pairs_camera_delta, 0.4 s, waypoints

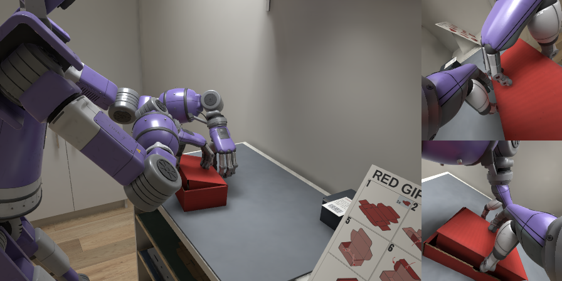R -48 75 1137, 10 91 41, 94 -22 25, 70, tips 9 -12 121, 22 71 125, 10 74 129, -13 77 122. L 25 97 1175, -7 93 35, -44 -34 83, 36, tips 15 -21 124, 21 -73 126, 4 -72 125, -12 -73 122. Base. Camera 1411, 2 -93 -37

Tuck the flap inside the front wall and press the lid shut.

R: position x=-3 y=+8 z=+2 rotation rx=-1.3 ry=-1.7 rz=+3.1 grip=-12 thumb thumb_x=+0 thumb_y=+6 thumb_z=+2 index index_x=+0 index_y=+0 index_z=+0 middle middle_x=+0 middle_y=-4 middle_z=+0 ring ring_x=+0 ring_y=+0 ring_z=+0 | L: position x=+0 y=+1 z=+0 rotation rx=+0.0 ry=-0.1 rz=+0.1 grip=-1 thumb thumb_x=+2 thumb_y=+0 thumb_z=+0 index index_x=+0 index_y=+1 index_z=-1 middle middle_x=+0 middle_y=+0 middle_z=+0 ring ring_x=+0 ring_y=+0 ring_z=+0 | base forward=+0 left=+0 turn_left=+0.0
